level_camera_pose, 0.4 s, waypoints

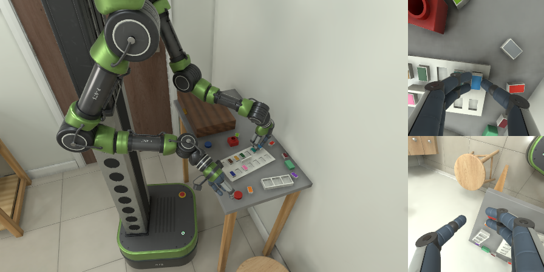R 98 786 532, 48 87 -13, -56 42 71, 34, tips 0 -26 145, 12 25 146, -12 25 146. L 289 870 867, -5 100 -2, 84 5 54, 15, tips 0 17 145, 12 -15 146, -12 -16 146. Base. Camera 1700, 1 68 73, 100 -2 0
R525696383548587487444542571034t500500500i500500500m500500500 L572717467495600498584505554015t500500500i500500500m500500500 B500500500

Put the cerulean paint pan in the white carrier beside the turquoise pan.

R524696383548587487444542571034t500501500 L572718467495600498584505554000t500494499i500505499m500504498
